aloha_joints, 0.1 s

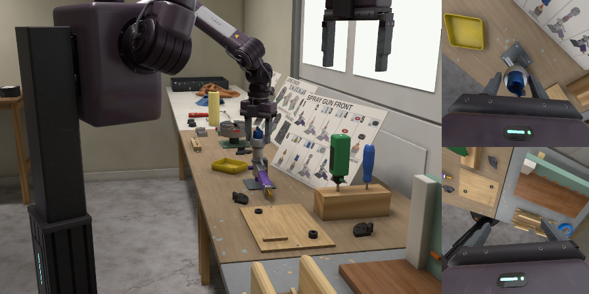R joints 159 -3 105 105 52 63 156, 304 -531 441, 0 0 -100, 0 -100 0, 110. L joints 117 -1 -138 83 -45 32 -165, 530 21 157, 0 0 -100, 34 -94 0, 60. Torso joints 817. Base. Camera -362 -1087 505, 54 80 -26, 83 -56 -1
[2.044, -0.012, -2.405, 1.443, -0.780, 0.564, -2.877, 0.54, 2.778, -0.054, 1.837, 1.824, 0.914, 1.101, 2.714, 1.00, 0.817, 0.000, 0.000, 0.000]

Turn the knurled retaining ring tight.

[2.007, 0.014, -2.348, 1.424, -0.857, 0.535, -2.639, 0.54, 2.778, -0.055, 1.838, 1.824, 0.914, 1.101, 2.715, 1.00, 0.817, 0.000, 0.000, 0.000]
